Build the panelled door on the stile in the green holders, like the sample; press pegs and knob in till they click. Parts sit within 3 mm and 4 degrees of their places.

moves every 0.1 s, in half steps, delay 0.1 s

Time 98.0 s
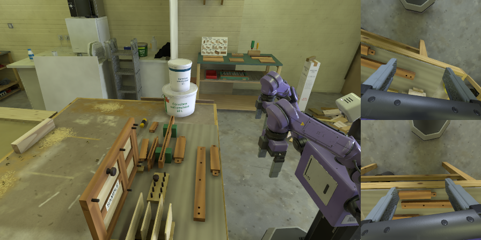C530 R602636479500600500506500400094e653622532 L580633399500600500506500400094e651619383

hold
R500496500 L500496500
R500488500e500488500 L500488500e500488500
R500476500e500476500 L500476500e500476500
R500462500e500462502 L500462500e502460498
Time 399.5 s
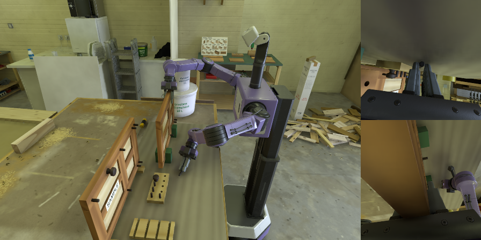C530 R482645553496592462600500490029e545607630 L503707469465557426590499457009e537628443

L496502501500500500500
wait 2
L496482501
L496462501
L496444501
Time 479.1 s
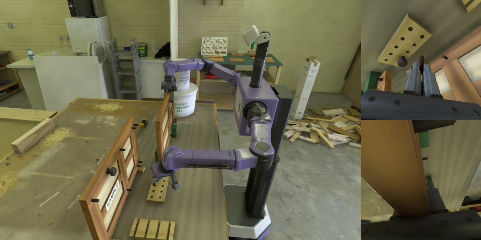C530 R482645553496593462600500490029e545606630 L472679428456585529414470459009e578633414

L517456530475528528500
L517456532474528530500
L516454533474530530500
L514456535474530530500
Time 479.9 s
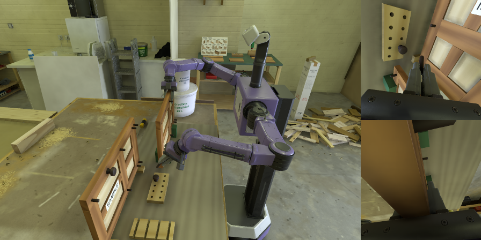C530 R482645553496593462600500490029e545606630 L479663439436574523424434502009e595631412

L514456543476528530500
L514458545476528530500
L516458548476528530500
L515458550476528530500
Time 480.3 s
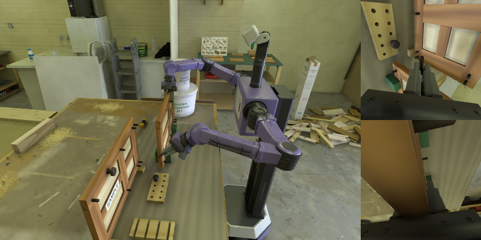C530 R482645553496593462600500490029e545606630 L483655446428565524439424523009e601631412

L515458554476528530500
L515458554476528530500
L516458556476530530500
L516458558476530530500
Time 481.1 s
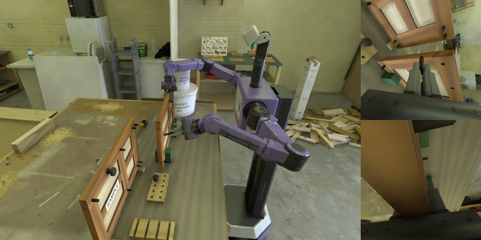C530 R482645553496593462600500490029e545606630 L490640465417545534483422560009e609632412

L509472550481526527500
L499480540484522521500
L479488527489516514500
L465496516
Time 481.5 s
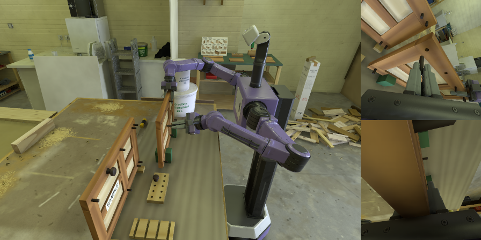C530 R482645553496593462600500490029e545606630 L492635473417537541502427569009e610633413

L464502508
hold
hold
hold
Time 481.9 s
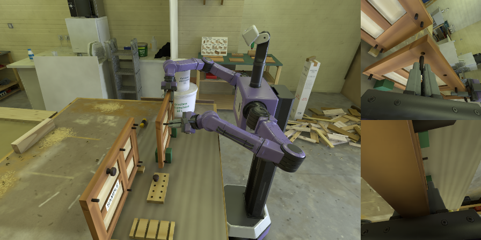C530 R482645553496593462600500490029e545606630 L488634475417535543507429570009e605633412

hold
L492500501500498500500
L490500500
L486500501
L484502501
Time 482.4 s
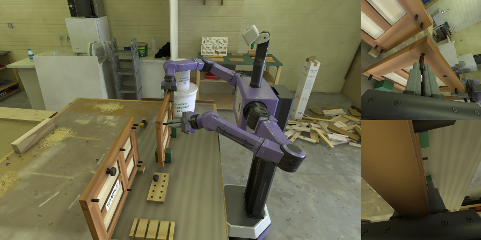C530 R482645553496593462600500490029e545606630 L488634475416535543507429570009e605633412

L477502504
L473504505
L477504504
hold
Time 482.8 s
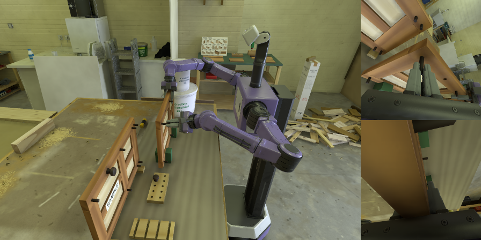C530 R482645553496593462600500490029e545606630 L485634475417535543507429570009e602633412

hold
L494502501
hold
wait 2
L487502502
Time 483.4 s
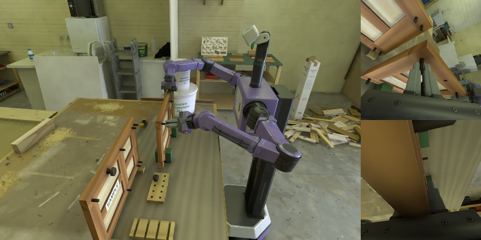C530 R482645553496593462600500490029e545606630 L484634475416535543507429570009e601632412

L482502501
L477502502
L477502502
hold
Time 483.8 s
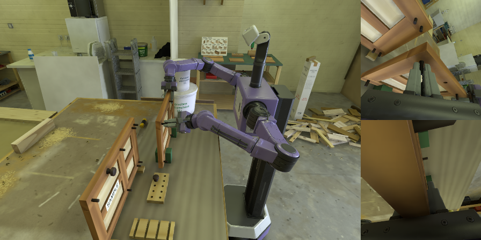C530 R482645553496593462600500490029e545606630 L482634475416535543507429570009e599632411

L489502502500500500511
hold
hold
L494504501
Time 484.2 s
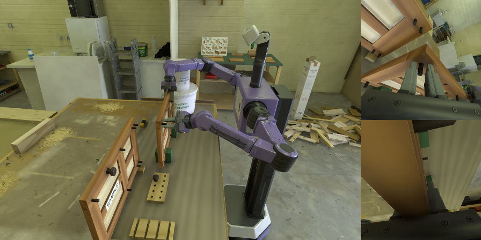C530 R482645553496593462600500490029e545606630 L481634475416534543507429570020e598632411

L498504502
L520506502
Re499514506 L544508502e550498503
L542512506
L524514511
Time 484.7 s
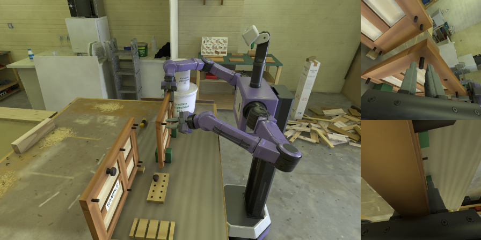C530 R482645553496593462600500490029e545606630 L486635475416534543507429570020e601632412

hold
hold
hold
hold
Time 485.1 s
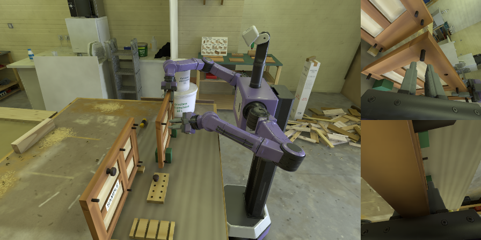C530 R482645553496593462600500490029e545606630 L488636476416534543507429570020e605632412

R494524497 L494504501498500500480
L494504501
hold
L494502501500500498500
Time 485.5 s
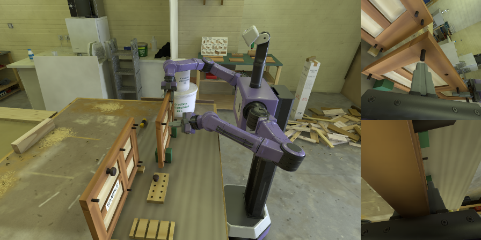C530 R482645553496593462600500490029e545606630 L488636476416535542507430571000e605632412

L489502502
L481502503
L473504503
L469506504
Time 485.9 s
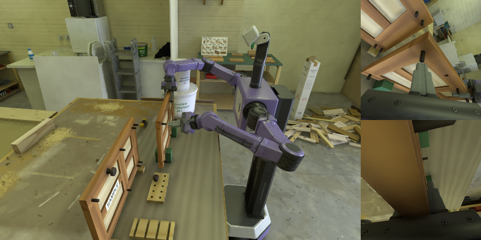C530 R482645553496593462600500490029e545606630 L487636477417535543506430571000e604632412

L467506504
L466506506
L471504505
R499524496 L473504505
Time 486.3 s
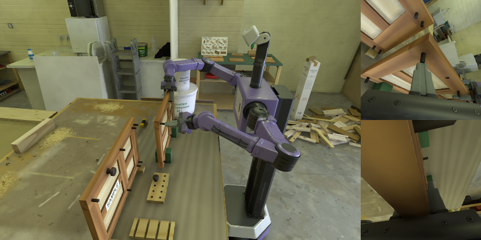C530 R482645553496593462599499489029e545606629 L484636477417535543506429571000e600632411

hold
R499526496
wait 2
L498506502
L518506499
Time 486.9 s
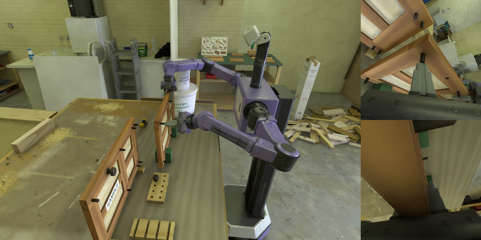C530 R482645553497593462599499489029e545606629 L483636477417535543506429571000e599632411

R499526496 L538508493494500497500
L549510487489502494540
L538524472478506488540
L516542458469508482538
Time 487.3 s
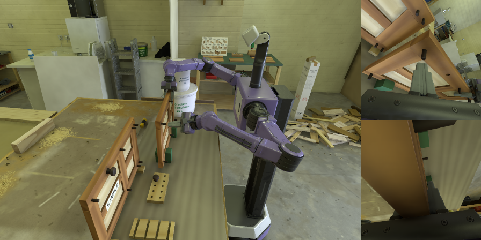C530 R482645553496593463599500490029e545606630 L489637476417537542506431572012e605632412

R494524497 L495562450464510477500
L481574446462510477500
R494524497 L475582447460510476500
L471588446458510476500
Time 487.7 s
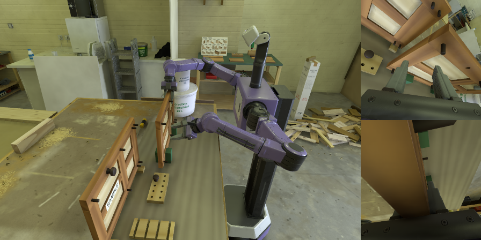C530 R482645553496593463600500490029e545606630 L491645469424553537503446584050e606632412

L469592448458510476500
R494524497 L469596450458510476500
L470596454460510476500
L469592458459512478500
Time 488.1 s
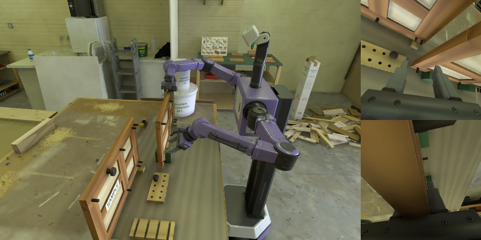C530 R482645553496593463600500490029e545606630 L486660460434571526503467595050e598631411

L471588460459512478500
L472584464461510481500
L475572469468508484500
L480556474476506487500
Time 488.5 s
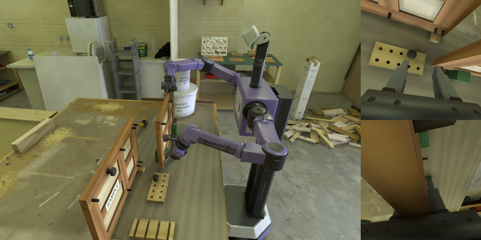C530 R482645553496593463600500490029e545606630 L482675453446583512507490599050e588632412

L487534483485504491500
L491518492
hold
hold
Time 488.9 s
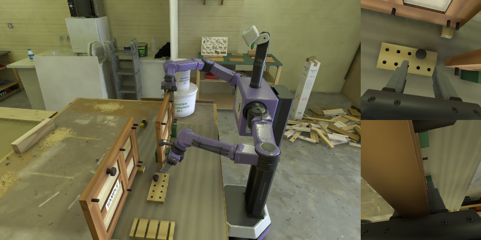C530 R482645553496593463600500490029e545606630 L480682449451587505510500600050e583633413

hold
L486516501
L477532504
L464554506
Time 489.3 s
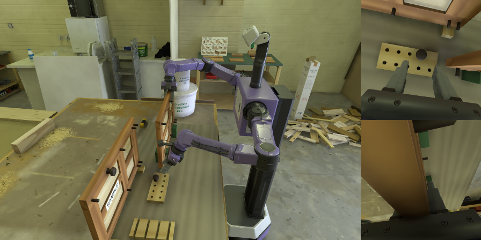C530 R482645553496593463600500490029e545606630 L479683449451587504510500600050e583633413

L457570504
L454574506
L458570505
L467556504e472520511
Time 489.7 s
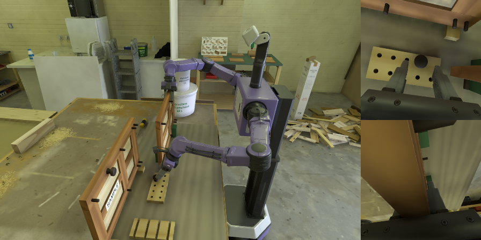C530 R482645553496593463600500490029e545606630 L473694450451587505510500600050e577635415

L475542502
L484524501
hold
L494506501
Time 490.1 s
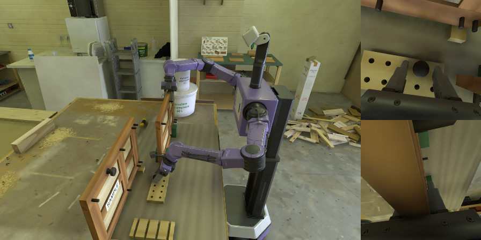C530 R482645553496593463600500490029e545606630 L470700450451587505510500600050e572637416

L496504501500500500460
L496504501500500500460
L496504501500500500460
L496504499500500500490
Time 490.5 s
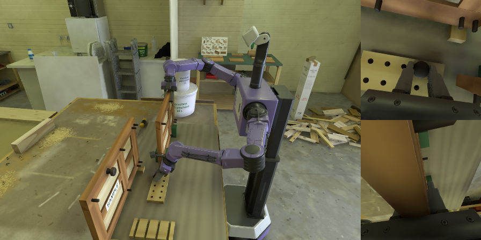C530 R482645553496593463600500490029e545606630 L469701450450587505510500600030e572638416

L496504499500500500490
L496504499500500498490
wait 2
L494504501500500500500
hold
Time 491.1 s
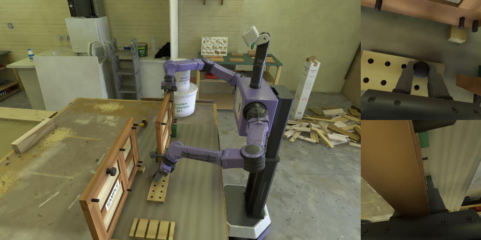C530 R482645553496593463600500490029e545606630 L469701450450587505510500600030e572638416

hold
hold
L496504499
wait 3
L496484499
L496462499
L494442501
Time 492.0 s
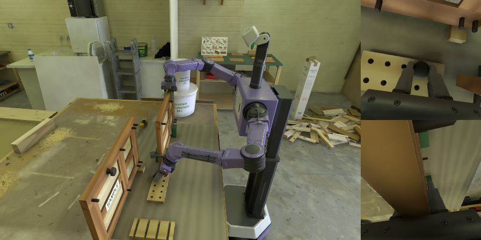C530 R482645553496593463600500490029e545606630 L470700450450587505510500600030e572637416

L496436501502498500500
L502438502509490504500
L508440501519480510500
L516438501524470513500
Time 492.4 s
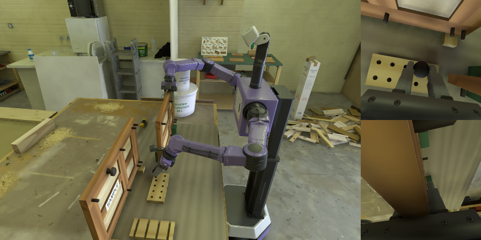C530 R482645553496593463600500490029e545606630 L470690450449586505508499600030e574635415

L520432500528466515500
L522428500528466515500
L524426500528466515500
L524424502528464513500e550484493
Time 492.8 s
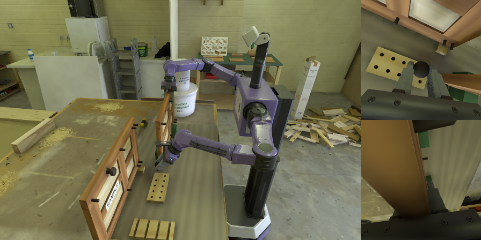C530 R482645553496593463600500490029e545606630 L474678450441580508490484598030e582633413

L524424504528464513500e545484496
L519422506528464513500e541486497
L519424506528464513500e535490498
L517424507528464513500e531492500
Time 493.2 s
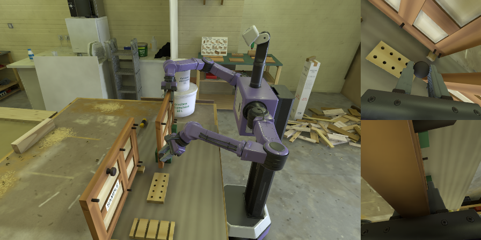C530 R482645553496593463600500490029e545606630 L478666451434574507475468591030e591631412

L517424509528464513500
L514426513528466511500
L514426515528466511500
L511428516528466511500
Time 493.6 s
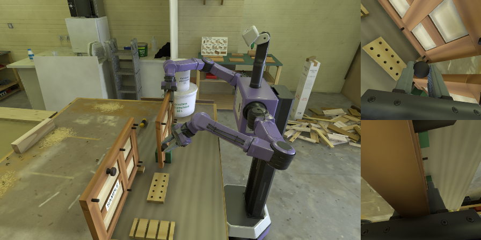C530 R482645553496593463600500490029e545606630 L482651452426567504458449575030e595630412

L509432516530464512500
L507434520530466512500
L506434521530466512500
L505438527530466512500
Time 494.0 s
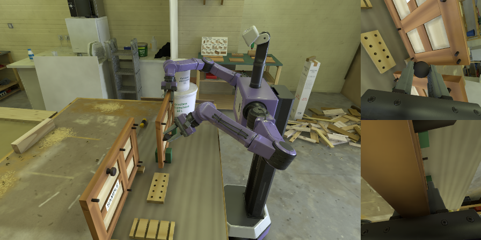C530 R482645553496593463600500490029e545606630 L485638455421561499449434555030e595630412

L505440529532466512500
L502446533532468512500
L500448535532468514500
L499454540532468514500
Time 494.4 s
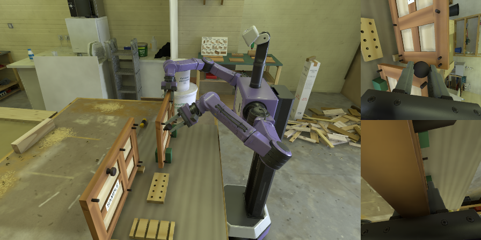C530 R482645553496593463600500490029e545606630 L487627459417556494445422531030e590629412

L498458544532470514500
L499466549532470516500
L498472553532470516500
L499480559531470518500
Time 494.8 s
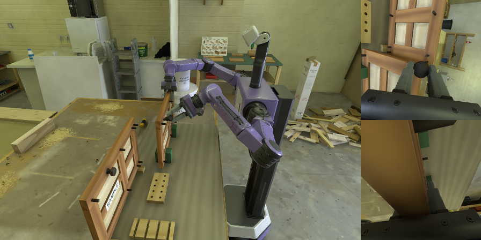C530 R482645553496593463600500490029e545606630 L488620467414550489449414506030e581628413

L500488565533470518500
L501502573531472520500
L504514580531472522500e415492539
L508528589528472523500e408492548
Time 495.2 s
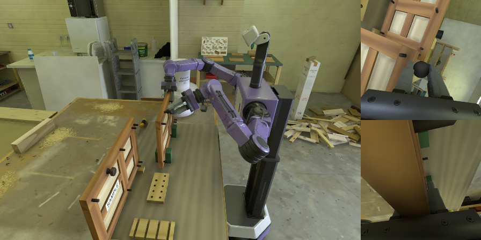C530 R482645553496593463600500490029e545606630 L489617477412543482460410481030e570626417

L515544596528472525500e402490559
L520560599526474527500
L525570598522476526500
L519568583518478522500
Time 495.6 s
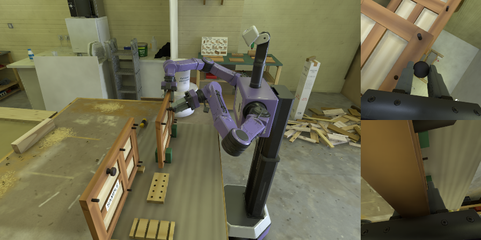C530 R482645553496593463600500490029e545606630 L492623493410533474478411461030e554624427

L508558565515482517500
L487538540510488510500
L468520521505494505500
L468508506
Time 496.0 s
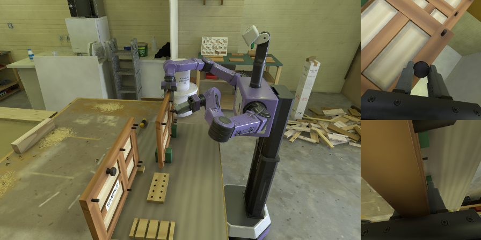C530 R482645553496593463600500490029e545606630 L495633505409526466494413451030e542618440

hold
hold
hold
L490504500500498498500
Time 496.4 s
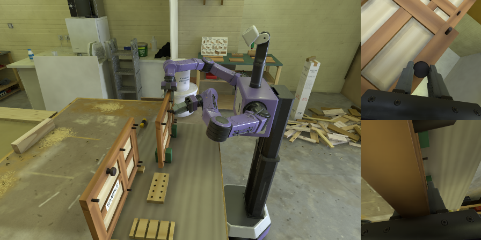C530 R482645553496593463600500490029e545606630 L491633506410525466495413450030e540619441

L484504501500496498500
L481504503
L481504503
L479504502
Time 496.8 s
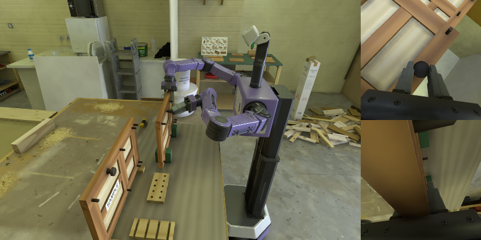C530 R482645553496593463600500490029e545606630 L490634506410526464495414450030e540619442

L477504502
L479502502
hold
hold
